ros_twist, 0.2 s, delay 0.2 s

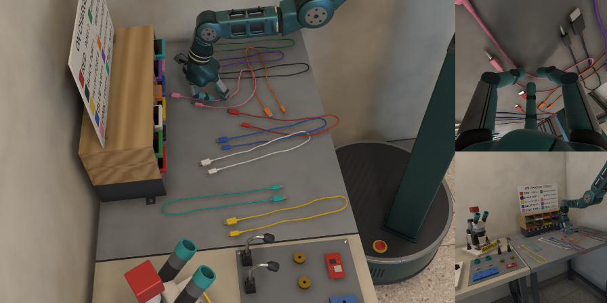R 481 256 23, -19 -23 -95, -61 -73 30, 23, tips 0 -19 152, 17 10 152, -17 10 153. Base. Camera -121 1105 1058, 35 -51 -78, -86 -50 -6

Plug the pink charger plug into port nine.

twist: {linear: {x: -0.038, y: -0.047, z: 0.001}, angular: {x: 0.00, y: 0.00, z: 0.00}}
gripper: {position: 0.024}
thumb: {thumb_x: 0.000, thumb_y: -0.006, thumb_z: 0.001}
index: {index_x: 0.000, index_y: 0.000, index_z: 0.000}
middle: {middle_x: 0.000, middle_y: 0.000, middle_z: 0.000}
cmd_vel: {linear: {x: 0.000, y: 0.000}, angular: {z: 0.00}}
